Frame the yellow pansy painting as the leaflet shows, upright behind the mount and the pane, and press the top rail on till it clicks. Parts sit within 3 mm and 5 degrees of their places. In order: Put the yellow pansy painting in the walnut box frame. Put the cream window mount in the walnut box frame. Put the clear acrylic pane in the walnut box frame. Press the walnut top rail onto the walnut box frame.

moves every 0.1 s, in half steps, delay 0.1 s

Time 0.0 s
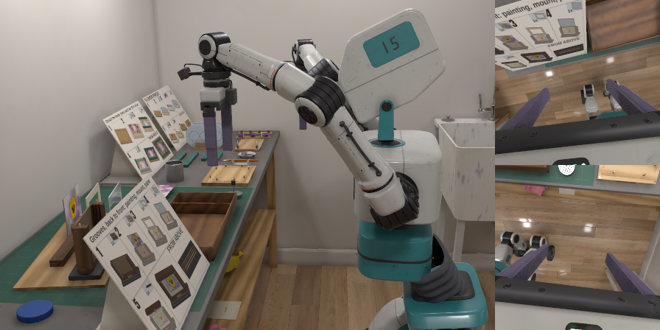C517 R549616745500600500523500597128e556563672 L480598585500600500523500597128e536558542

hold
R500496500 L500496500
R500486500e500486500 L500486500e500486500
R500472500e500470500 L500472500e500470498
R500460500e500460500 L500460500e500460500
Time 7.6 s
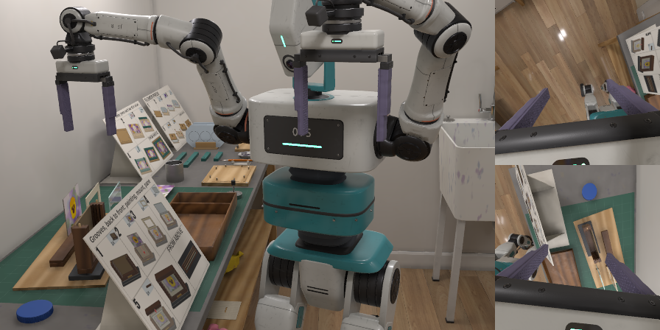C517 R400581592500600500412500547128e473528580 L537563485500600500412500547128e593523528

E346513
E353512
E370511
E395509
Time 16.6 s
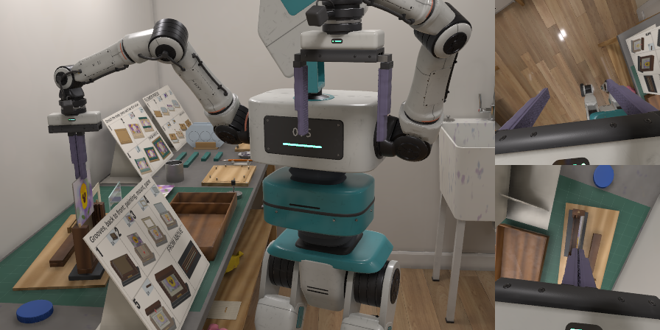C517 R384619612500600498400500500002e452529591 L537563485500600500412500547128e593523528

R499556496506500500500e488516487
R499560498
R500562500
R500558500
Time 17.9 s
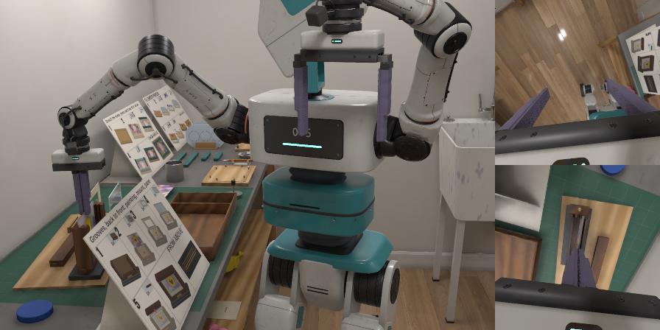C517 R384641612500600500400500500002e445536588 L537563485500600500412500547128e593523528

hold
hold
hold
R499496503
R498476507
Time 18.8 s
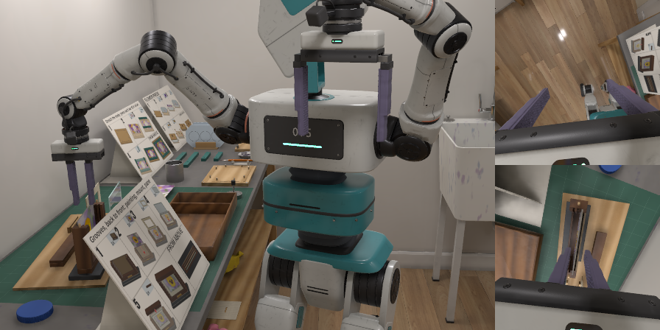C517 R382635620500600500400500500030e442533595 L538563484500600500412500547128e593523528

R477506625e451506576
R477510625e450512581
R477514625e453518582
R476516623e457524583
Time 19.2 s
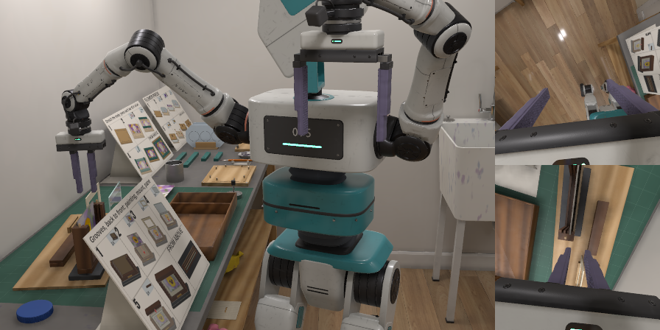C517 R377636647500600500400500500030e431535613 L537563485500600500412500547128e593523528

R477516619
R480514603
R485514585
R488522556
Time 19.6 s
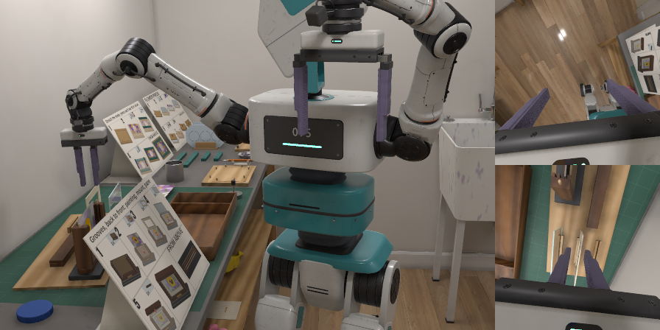C517 R373640672500600500400500500030e424542629 L537563485500600500412500547128e593523528

R493534532
R495536512
R499532503
R500518500
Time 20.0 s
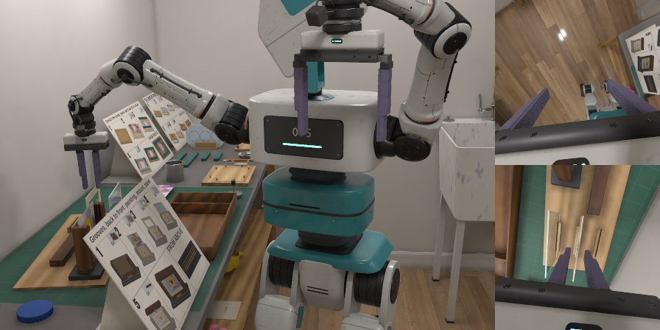C517 R371647678500600500400500500030e421546633 L537563485500600500412500547128e593523528

R502506499500500500500
hold
hold
R500500500500500500470
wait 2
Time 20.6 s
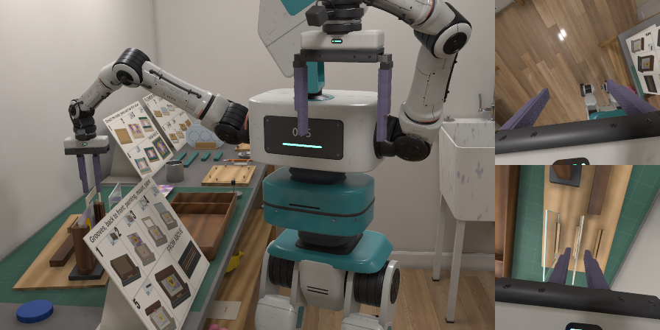C517 R371648678500600500400500500030e421547633 L537563485500600500412500547128e593523528

hold
hold
hold
R500496500
R499476498
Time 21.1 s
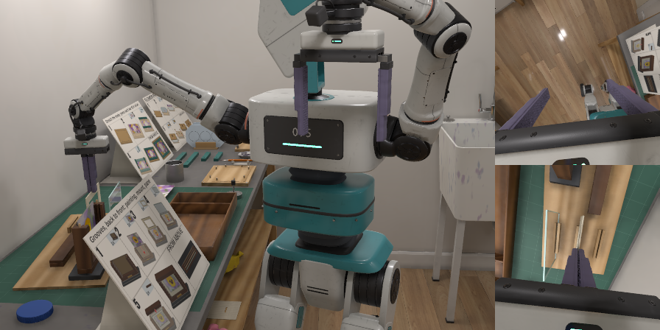C517 R371648678500600500400500500002e421547633 L537563485500600500412500547128e593523528

R498450494
R499432477
R500422454e527460466
R500410433
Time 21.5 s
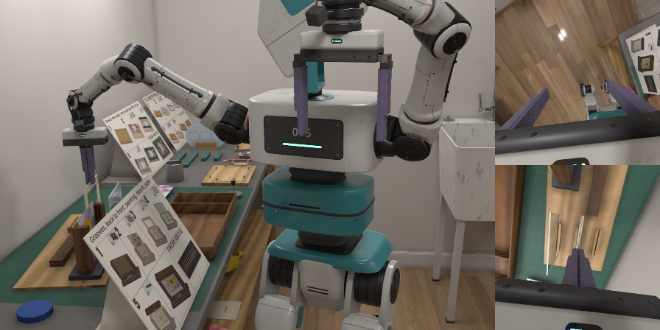C517 R371637674500600500400500500002e426540628 L537563485500600500412500547128e593523528

R500402420497500499500
R502400413
R505402410
R513414402497500499500e546468446
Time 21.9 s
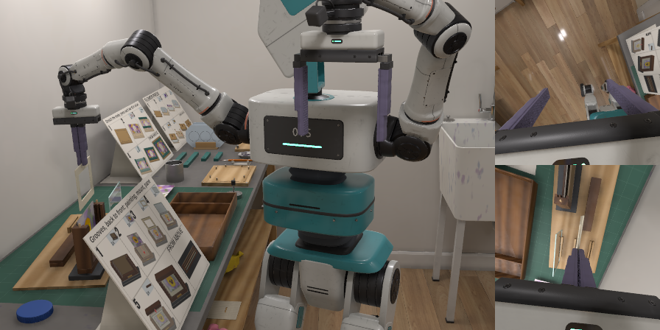C517 R371615657500600500400500500002e434532615 L537563485500600500412500547128e593523528

R522432390496500499500e551470444
R534456382496500499500e557478434
R544478381496500499500e561484428
R548494393e558490438
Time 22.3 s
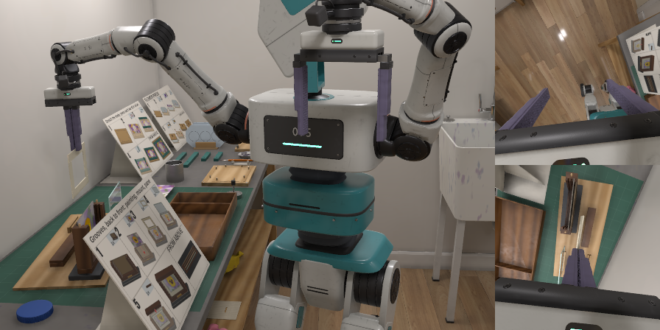C517 R377602632499600498400499500002e447527600 L537563485500600500412500547128e593523528

R542502409495500497500
R529508434
R518516459
R510524480
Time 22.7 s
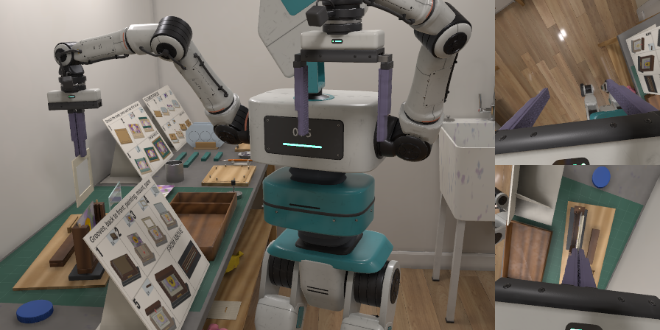C517 R386603615500600496400500500002e455527591 L537563485500600500412500547128e593523528

R504526492
R500516500
hold
hold
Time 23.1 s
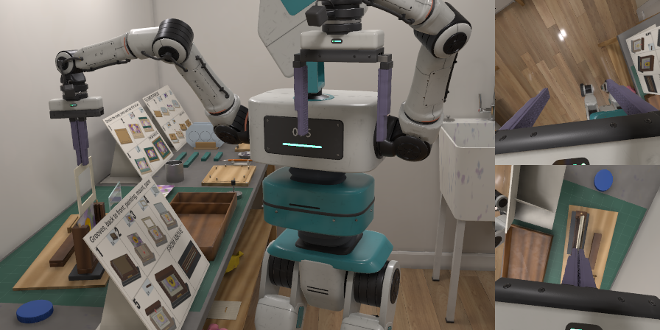C517 R386607613501600495400501500002e455528590 L537563485500600500412500547128e593523528

hold
R499508498
R499518498498500501500
R499522498
R498518501
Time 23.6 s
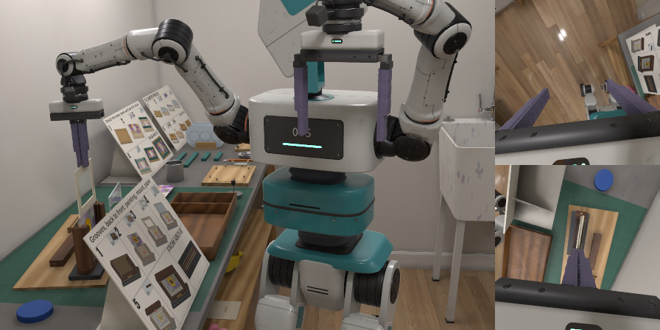C517 R386610613500600494400500500002e455528590 L537563485500600500412500547128e593523528

R499514503
R499512504
R501512502
R500514500
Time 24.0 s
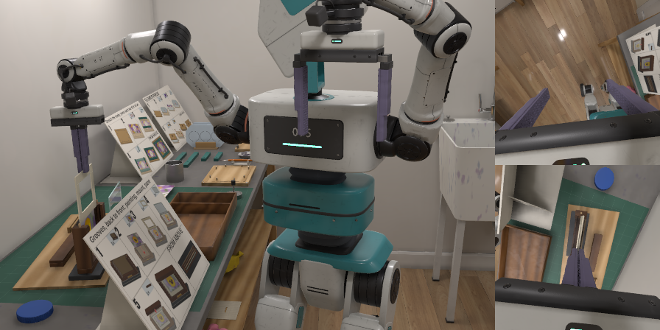C517 R386613613500600494400500500002e454529589 L537563485500600500412500547128e593523528

hold
hold
R500500500501500502500
hold
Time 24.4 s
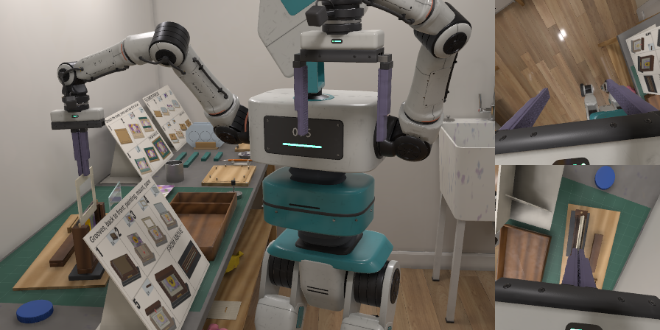C517 R386615613500600494400500500002e454529589 L537563485500600500412500547128e593523528

hold
R499516496504500501500
R499536492508500499500e496514482
R499548492508500499500
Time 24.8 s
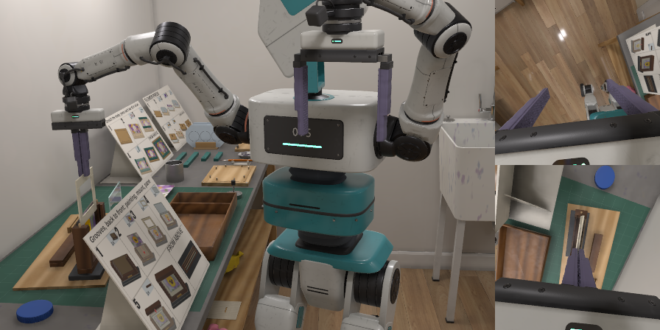C517 R386617613500600496400500500002e453531587 L538563485500600500412500547128e593523528

R500552494506500500500
R501556497
R500558500
R501556502
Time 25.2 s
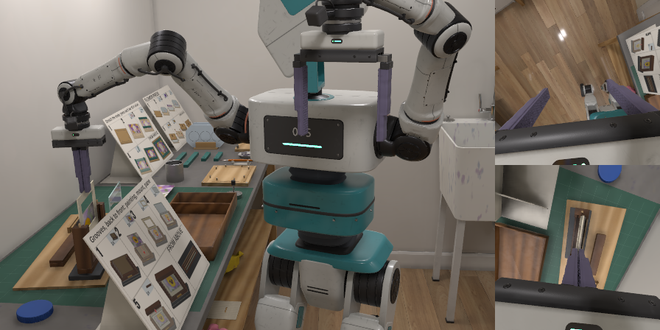C517 R386629612500600500400500500002e450535584 L537563485500600500412500547128e593523528

R500548500
R500536500
R500524500e489504506
R500512500
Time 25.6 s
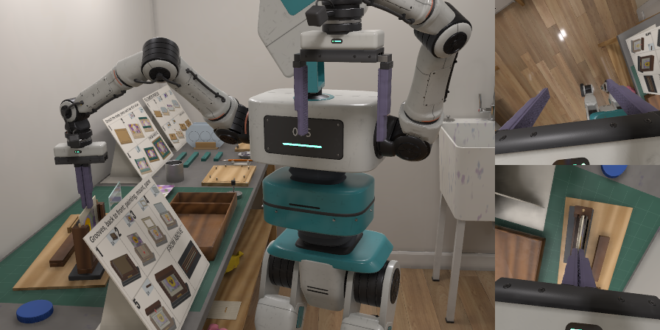C517 R386639612500600500400500500002e447538583 L537563485500600500412500547128e593523528

hold
hold
R500500500499500498528
hold
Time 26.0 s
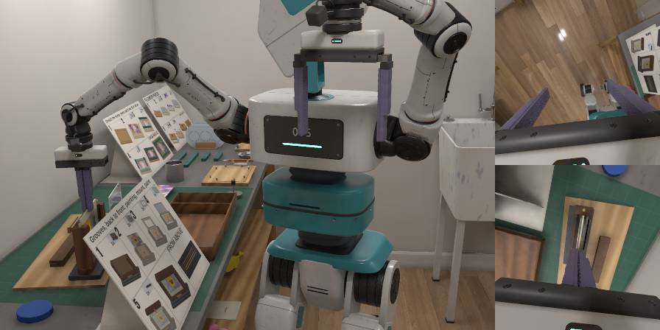C517 R386639612500600500400500500002e447538584 L537563485500600500412500547128e593523528

hold
hold
R500500500
hold
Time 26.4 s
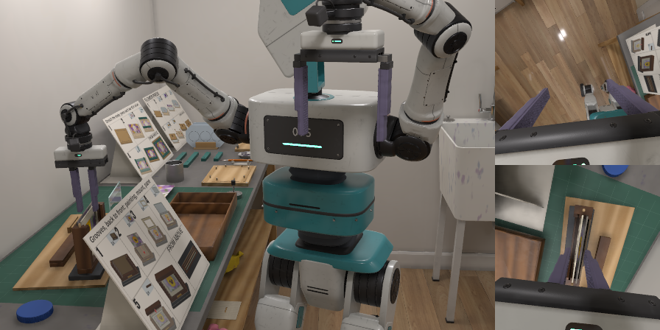C517 R386639612500600500400500500030e447538584 L537563485500600500412500547128e593523528

R500496500
R499476504
R501458516
R503468556
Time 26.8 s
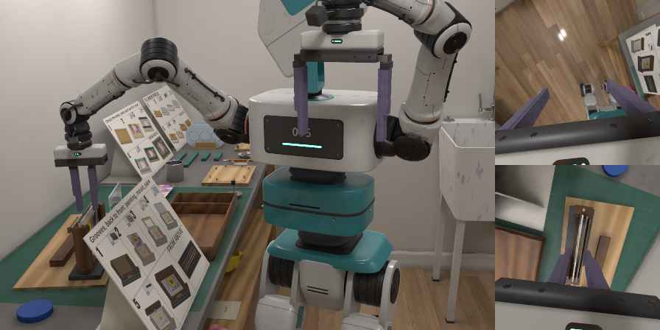C517 R386636613500600500400500500030e448536585 L537563485500600500412500547128e593523528

R506488597
R505506620500500500500e462484566
R504514627e458488574
R506518626e457496577
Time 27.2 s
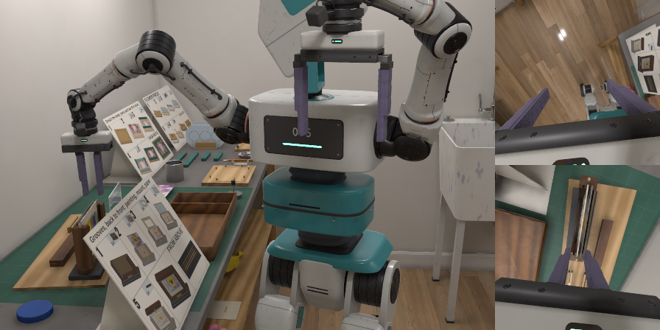C517 R387634634500600499400500500030e441533598 L537563485500600500412500547128e593523528

R506518626e458500578
R504516625e461506582
R504516618
R505516603
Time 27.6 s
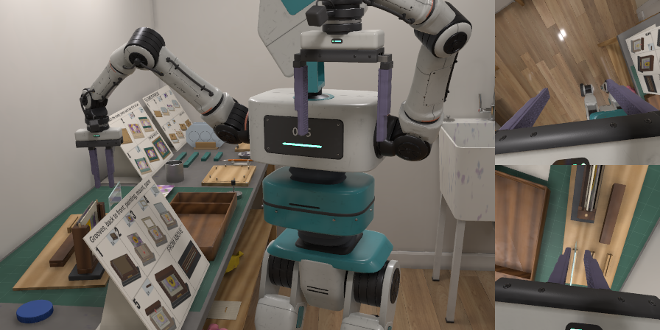C517 R388638661501600499400501500030e432534616 L537563485500600500412500547128e593523528

R504516585
R501524556
R501534529
R499536511
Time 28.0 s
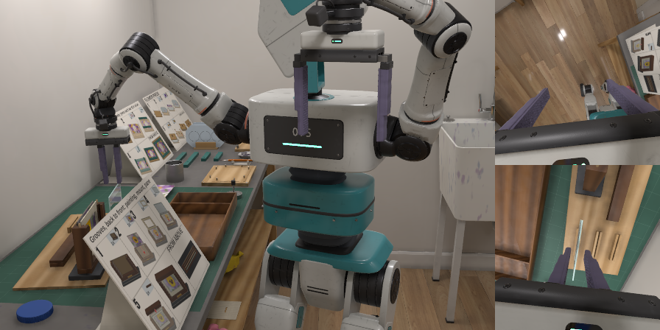C517 R389643677501600499400501500030e427538626 L537563485500600500412500547128e593523528

R499532503
R500518500
hold
hold
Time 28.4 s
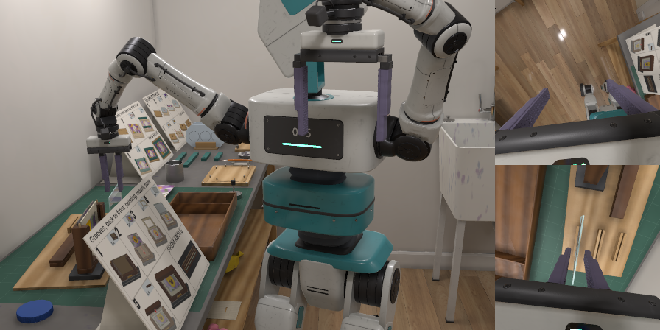C517 R389648678500600500400500500030e426539627 L537563485500600500412500547128e593523528

hold
R500500500500500500470
hold
hold
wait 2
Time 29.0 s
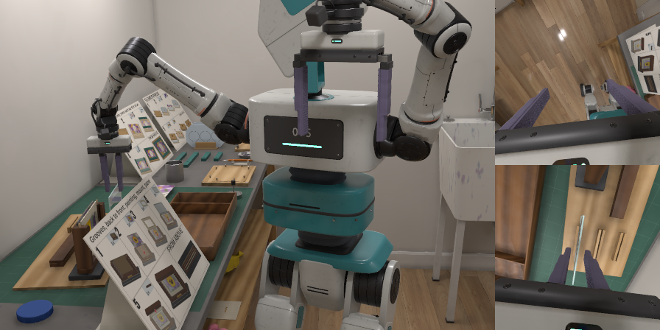C517 R389648678500600500400500500008e426539627 L537563485500600500412500547128e593523528

hold
R500496500
R500472500
R500442500
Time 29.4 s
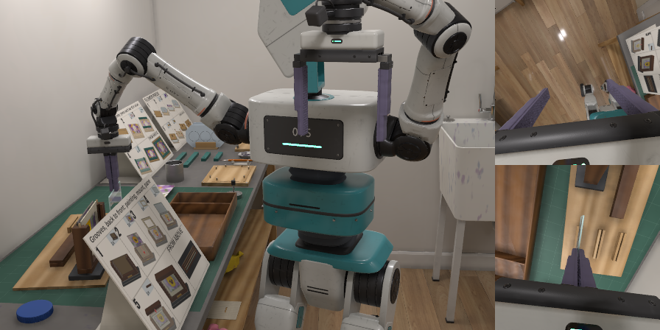C517 R389646678500600500400500500002e427538627 L537563485500600500412500547128e593523528

R499406496e531464480
R499382490e538458475
R501374470e542462461
R500380446e545468450
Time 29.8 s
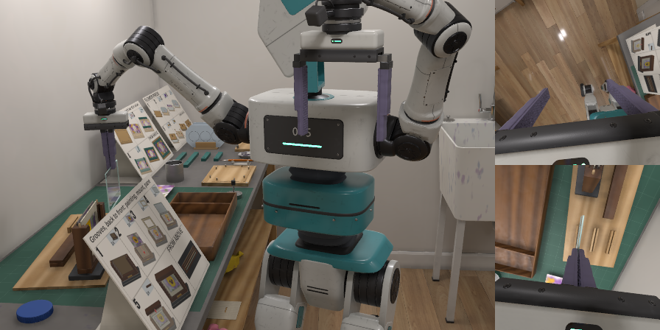C517 R389622675500600500400500500002e435530620 L537563485500600500412500547128e593523528

R499396418497500499500
R500416399
R499444383496500499500
R499470370
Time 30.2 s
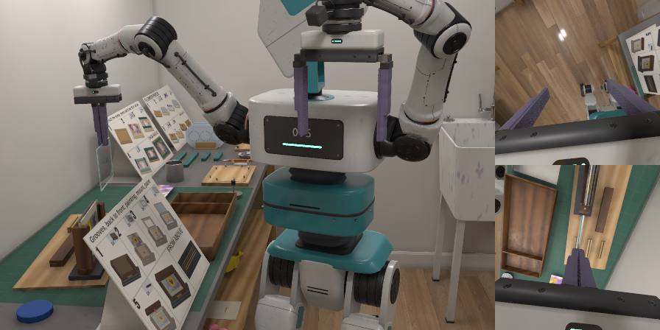C517 R389603654500600499400500500002e445526605 L537563485500600500412500547128e593523528

R499488364496500499500e542504426
R499498366496500499500e540508435
R499502379496500499500e532512444
R498504396496500499500
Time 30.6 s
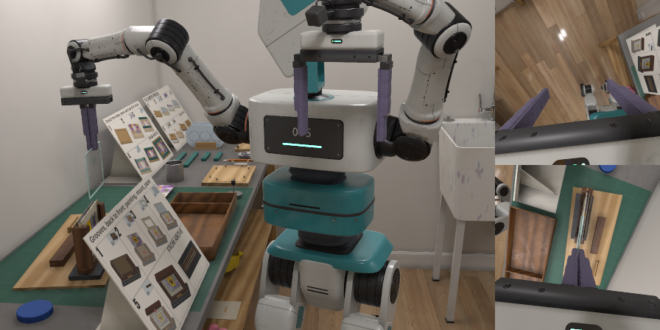C517 R389602625500600497400500500002e453529590 L537563485500600500412500547128e593523528

R499510423
R499516450
R499522477
R500524494498500501500
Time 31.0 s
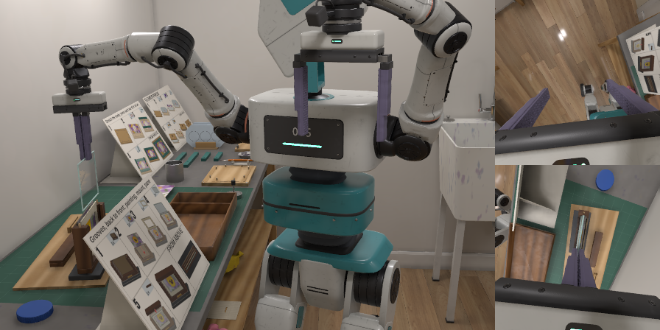C517 R389605613500600496400500500002e456532584 L537563485500600500412500547128e593523528

R500516500
hold
hold
hold
R499510498
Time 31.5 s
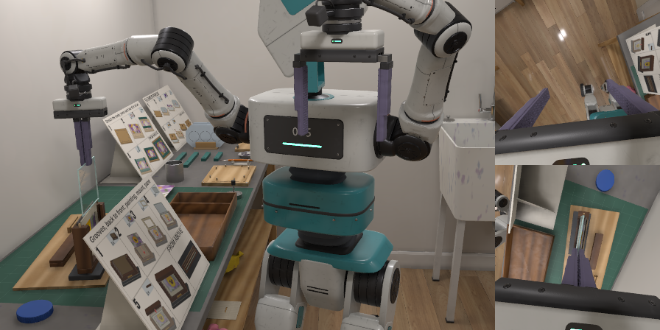C517 R389607613500600495400500500002e456532583 L537563485500600500412500547128e593523528

R501520497499500498500
R501522497
R500518500
R499512503
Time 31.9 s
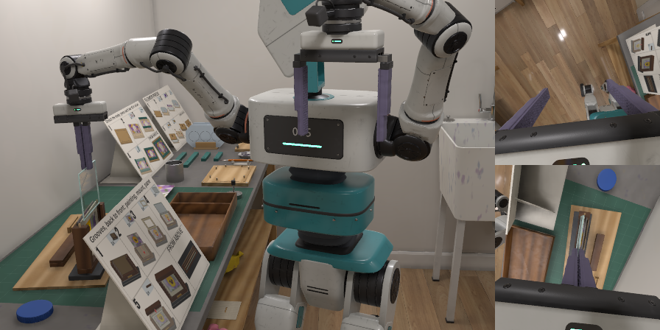C517 R389611613501600495400501500002e454533583 L537563485500600500412500547128e593523528

R499510504
R501514504
R501514502
R500508500
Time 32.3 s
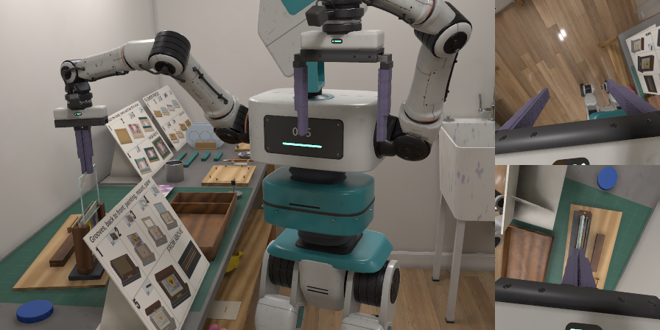C517 R389614613501600494400501500002e454534583 L537563485500600500412500547128e593523528

hold
hold
hold
R501518496504500501500e502506493
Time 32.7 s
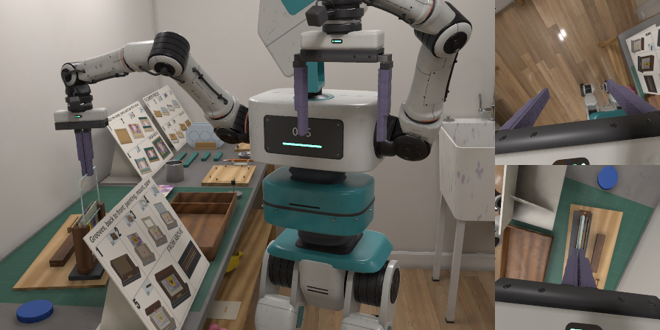C517 R389615613501600495400501500002e453534582 L537563485500600500412500547128e593523528

R499536492508500499500e501516483
R499546492508500499500
R501550496506500500500
R501556497
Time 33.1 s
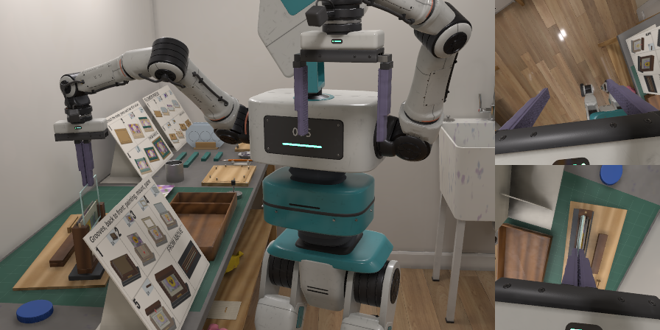C517 R389624612501600500400501500002e453538578 L537563485500600500412500547128e593523528

R500558500
R500554500
R500546500
R500534500
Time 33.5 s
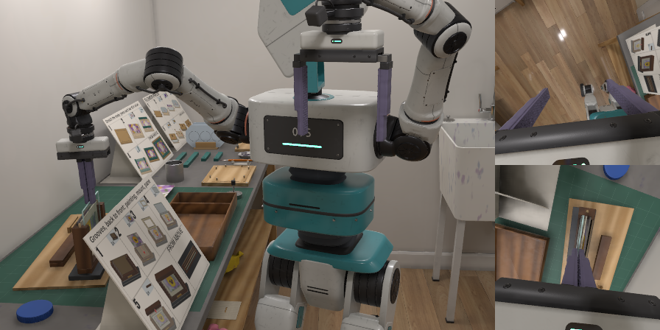C517 R389636612501600500400501500002e450543577 L537563485500600500412500547128e593523528

R500524500
R500512500e495498506
Re498494507
hold
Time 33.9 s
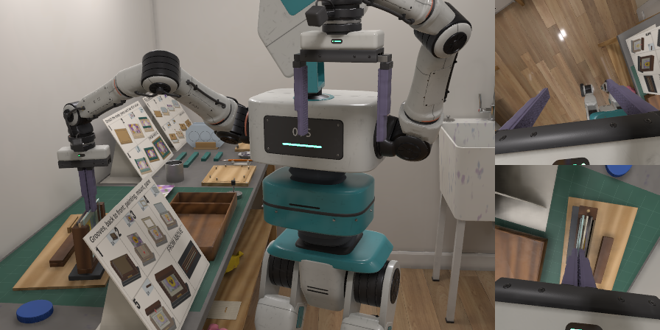C517 R389639612501600500400501500002e449543577 L537563485500600500412500547128e593523528

hold
R500500500500500500540
R500500500500500500540
R500500500500500500540
R500500500500500500540
R498502501500500500540
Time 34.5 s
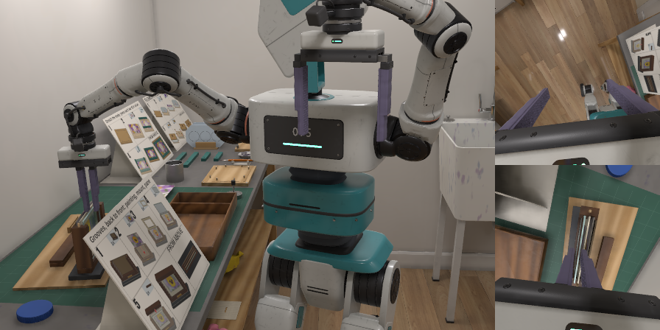C517 R389639612501600500400501500036e449543577 L538563485500600500412500547128e593523528

R496506501500500500534
hold
hold
R500506500
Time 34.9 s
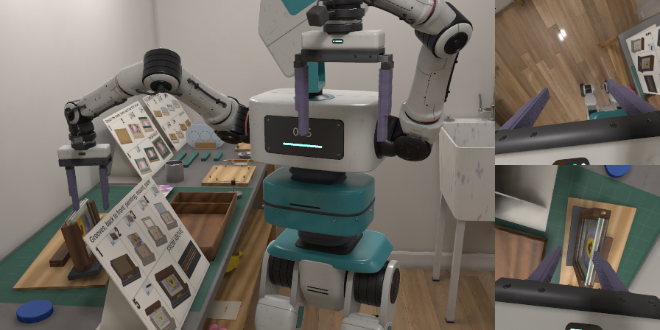C517 R389639612500600500400500500069e449543577 L538563485500600500412500547128e593523528

hold
R498502501
R497480503
R488452508
R462428525
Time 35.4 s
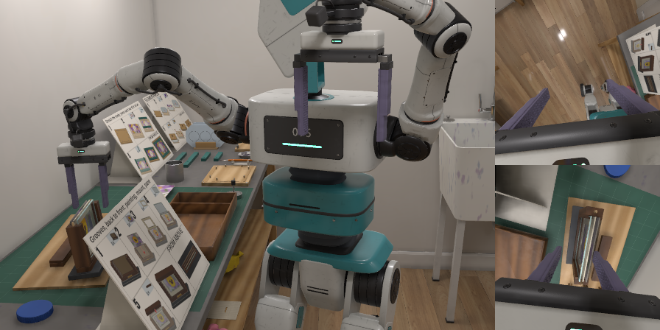C517 R387634612500600500400500500070e450541578 L537563485500600500412500547128e593523528

R437424545
R418446560500502500500
R413482563
R432546549e431532553
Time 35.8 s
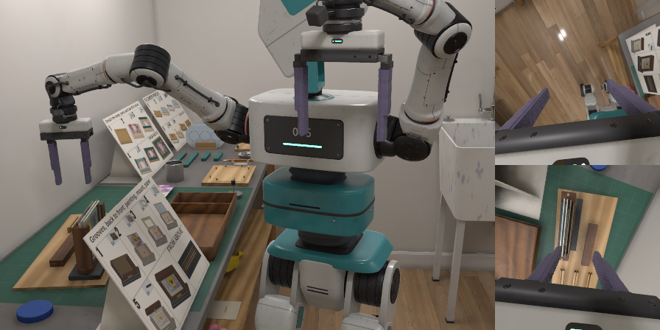C517 R371622624501600500400501501070e437542590 L537563485500600500412500547128e593523528

R453602532
R467624521499502503500
R476622516
R483604512
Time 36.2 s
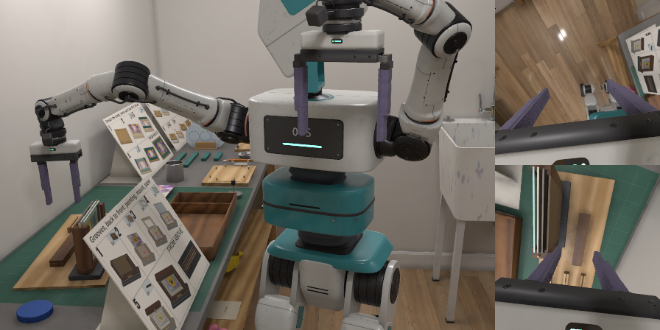C517 R363646629501600500400501502070e425554596 L537563485500600500412500547128e593523528

R490586507
R495574504
R498568501
R500554500
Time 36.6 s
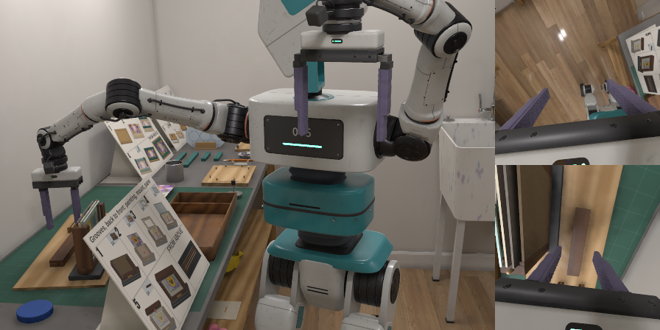C517 R362663630501600500400501502070e421563597 L537563485500600500412500547128e593523528

R500540500e492516507
R500522500
hold
hold
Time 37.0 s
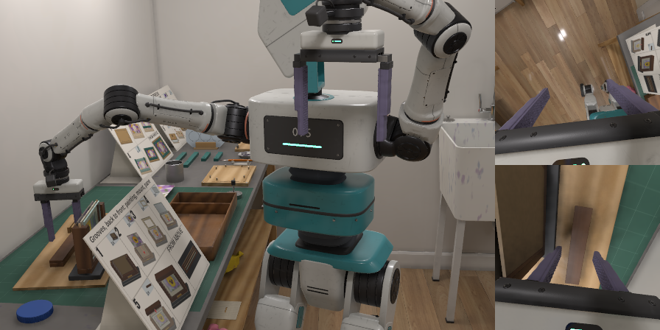C517 R362668631500600500400500502070e419565598 L537563485500600500412500547128e593523528

hold
R500510500
R501524497
R501530497
R501528497
